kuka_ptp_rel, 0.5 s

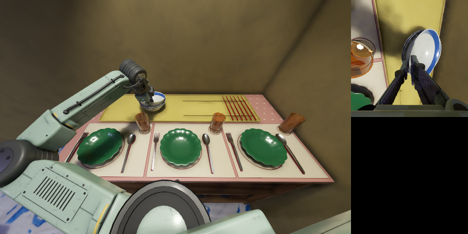R joints -62 94 74 117 -84 -82 48, 751 1 121, 43 -11 -89, 87 -22 45, 6. Torso joints 584. Base. Head -14 47. Camera 233 -19 533, 66 -17 -73, -24 -97 0

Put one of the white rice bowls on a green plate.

PTP_REL {A1 0.45, A2 -0.20, A3 0.47, A4 -0.55, A5 0.39, A6 0.14, A7 0.08}
GRIP(20.6)
